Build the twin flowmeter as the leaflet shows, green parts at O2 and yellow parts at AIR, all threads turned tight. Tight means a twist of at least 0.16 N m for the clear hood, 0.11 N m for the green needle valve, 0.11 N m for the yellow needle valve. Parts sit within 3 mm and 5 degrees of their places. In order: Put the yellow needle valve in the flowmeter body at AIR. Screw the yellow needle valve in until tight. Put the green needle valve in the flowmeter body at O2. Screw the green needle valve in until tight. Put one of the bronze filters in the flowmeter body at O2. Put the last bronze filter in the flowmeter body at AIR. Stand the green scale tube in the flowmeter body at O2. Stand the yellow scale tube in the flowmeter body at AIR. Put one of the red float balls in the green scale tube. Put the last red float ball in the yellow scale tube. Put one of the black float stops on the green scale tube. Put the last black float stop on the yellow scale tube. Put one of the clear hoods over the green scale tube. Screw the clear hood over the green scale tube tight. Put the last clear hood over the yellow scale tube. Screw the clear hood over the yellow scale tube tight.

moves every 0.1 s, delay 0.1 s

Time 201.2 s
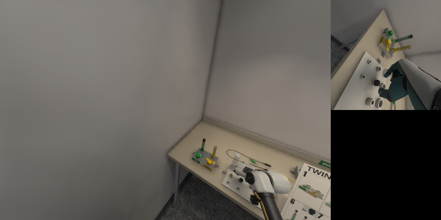C529 R604664351539588528441500581020t515523624i515571626m506544574r490540566l479539560e575632246

R499498500
R499497501
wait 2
R499499499
R499500499
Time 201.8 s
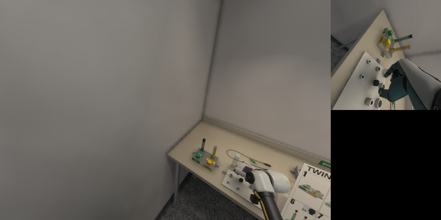C529 R604664351539588528441500581020t515523624i515571626m506544574r490540566l479539560e575632246

R499504499
R500508500501500499500
R501511501
R501513501
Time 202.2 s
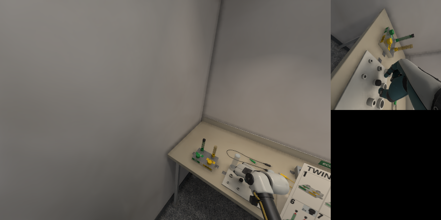C529 R604668352539587529441500581020t515523624i515571626m506544574r490540566l479539560e574632246

R500511501
R500507500
R500502500
hold
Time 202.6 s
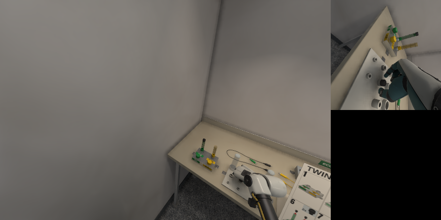C529 R605672352539587529441500581020t515523624i515571626m506544574r490540566l479539560e573632246

hold
Rt500505500i500494500
hold
Rt500505500i500493500
Rt500505500i500493500
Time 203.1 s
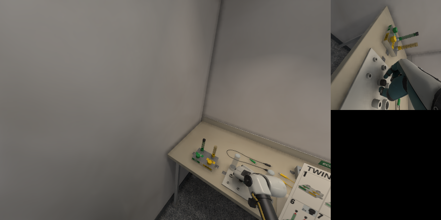C529 R605672352539587529441500581012t515527624i515565626m506544574r490540566l479539560e573632247

Rt500504500i501493500
Rt500504500i501493500
Rt500503499i501495498
R499499499t501509497i502490496m500500498r500500498l500501498
